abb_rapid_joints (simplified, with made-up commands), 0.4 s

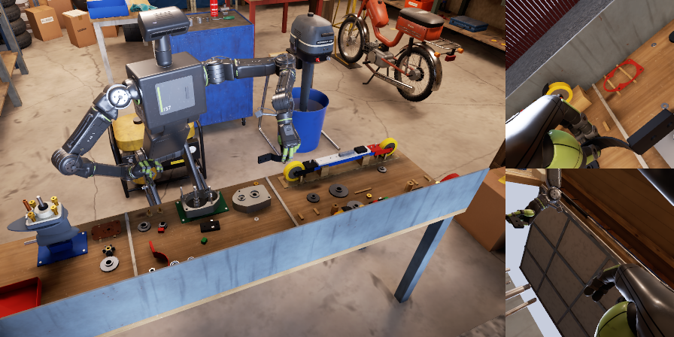R joints 19 56 -113 111 -121 -102 91, 240 -187 123, 100 3 -1, -1 50 87, 57, tips 15 11 125, 24 83 126, 7 83 126, -10 40 66, -21 39 60. L joints 100 63 -102 108 72 -53 37, 521 261 223, 0 -1 -100, -97 26 0, 0, tips 14 -42 124, 23 -53 126, 6 -54 125, -10 -43 56, -22 -41 51. Torso joints 440. Base. Camera 1379 -477 1089, -64 43 -64, 55 83 1
T_ROB_R: MoveAbsJ [19.3,56.2,-113.4,110.9,-121.0,-102.0,91.2], v10, fine, tool0;
T_ROB_R: g_MoveTo 56.8;
T_ROB_R: Set_thumb [15.1,10.9,124.5];
T_ROB_R: Set_index [23.5,82.7,125.9];
T_ROB_R: Set_middle [6.6,82.7,125.5];
T_ROB_R: Set_ring [-9.7,39.8,66.2];
T_ROB_R: Set_little [-21.4,38.7,60.0];
T_ROB_L: MoveAbsJ [99.7,63.4,-102.3,108.1,72.1,-53.2,36.9], v10, fine, tool0;
T_ROB_L: g_MoveTo 0.0;
T_ROB_L: Set_thumb [14.3,-42.1,124.5];
T_ROB_L: Set_index [23.3,-53.1,125.6];
T_ROB_L: Set_middle [5.8,-54.2,124.6];
T_ROB_L: Set_ring [-9.8,-43.5,55.6];
T_ROB_L: Set_little [-21.8,-41.4,50.6];
Set_torso [440.4];
Set_base [0.0,0.0,0.0];

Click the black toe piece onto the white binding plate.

T_ROB_R: MoveAbsJ [19.2,56.3,-113.5,110.8,-121.2,-102.3,91.4], v400, fine, tool0;
T_ROB_R: g_MoveTo 56.4;
T_ROB_R: Set_thumb [15.2,11.0,124.5];
T_ROB_R: Set_index [23.5,82.9,125.9];
T_ROB_R: Set_middle [6.7,82.8,125.6];
T_ROB_R: Set_ring [-9.8,39.8,66.1];
T_ROB_R: Set_little [-21.2,38.7,60.0];
T_ROB_L: MoveAbsJ [99.8,63.4,-102.2,108.5,71.9,-53.5,37.3], v400, fine, tool0;
T_ROB_L: Set_thumb [16.7,-59.1,117.8];
T_ROB_L: Set_index [21.9,-44.8,122.6];
T_ROB_L: Set_middle [5.3,-47.0,121.0];
T_ROB_L: Set_ring [-9.9,-42.8,55.8];
T_ROB_L: Set_little [-21.4,-41.4,50.7];
Set_base [24.9,91.6,5.7];
